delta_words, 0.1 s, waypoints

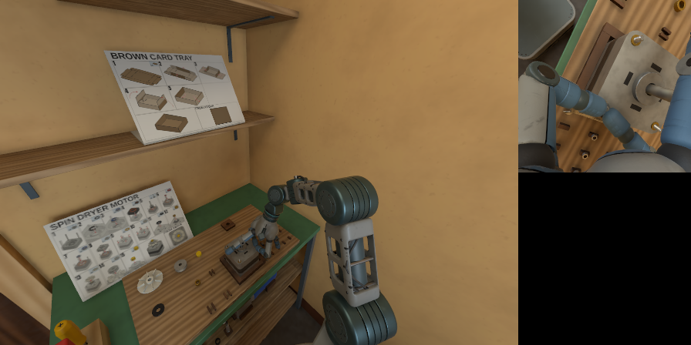R -17 632 477, -35 92 -19, -46 1 89, 2, tips 0 -10 128, 119 0 143, 0 10 128, -117 0 144. Base. Camera 731, 0 50 87, 100 0 0

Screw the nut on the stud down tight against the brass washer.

R left 2 away 3 tipaway 1 cw 29 close 2t500503498i495500504m500494495r507500505 B501500500
